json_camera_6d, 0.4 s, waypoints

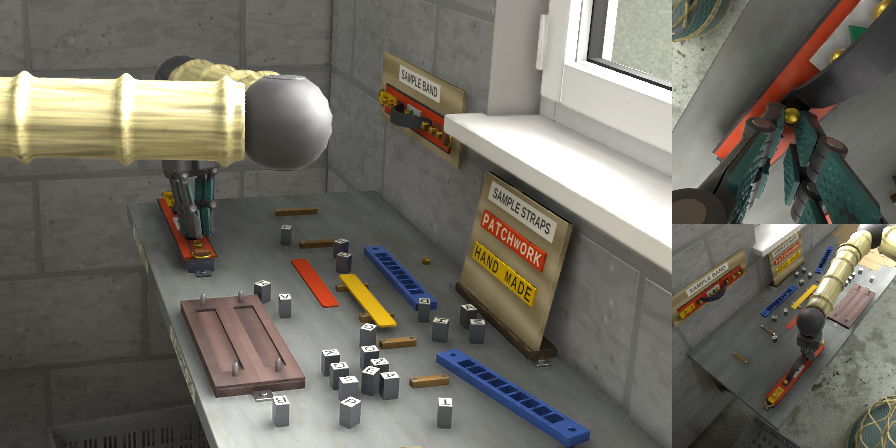R -226 2 1728, 8 98 18, 78 -17 61, 13. Camera 612, 4 -95 -32
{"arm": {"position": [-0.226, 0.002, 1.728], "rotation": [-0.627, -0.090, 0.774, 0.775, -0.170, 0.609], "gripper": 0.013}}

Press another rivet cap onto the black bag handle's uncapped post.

{"arm": {"position": [-0.226, 0.004, 1.729], "rotation": [-0.628, -0.090, 0.773, 0.775, -0.166, 0.610], "gripper": 0.000}}
